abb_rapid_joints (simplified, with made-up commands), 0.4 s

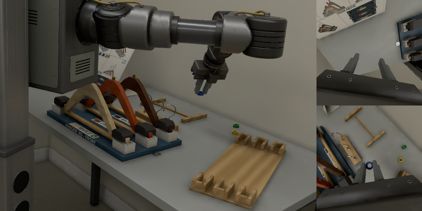R joints 110 83 -109 127 -60 0 -86, 444 -405 988, 38 32 -87, 64 -77 0, 20. L joints 120 25 -119 99 -71 24 -76, 541 219 1042, 0 0 -100, -84 -54 0, 58. Torso joints 734. Base. Camera -892 -789 1359, 88 36 -30, 40 -91 9
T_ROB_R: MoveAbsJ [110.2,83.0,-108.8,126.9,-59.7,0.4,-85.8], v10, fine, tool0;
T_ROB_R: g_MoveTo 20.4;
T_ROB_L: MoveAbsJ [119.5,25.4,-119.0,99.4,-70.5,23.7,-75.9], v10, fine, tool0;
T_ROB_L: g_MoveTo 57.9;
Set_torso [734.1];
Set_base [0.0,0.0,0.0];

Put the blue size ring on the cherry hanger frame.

T_ROB_R: MoveAbsJ [115.9,78.4,-110.8,131.9,-59.8,8.6,-92.4], v200, fine, tool0;
T_ROB_R: g_MoveTo 0.0;
T_ROB_L: MoveAbsJ [119.6,25.3,-118.9,99.4,-70.6,23.8,-75.8], v10, fine, tool0;
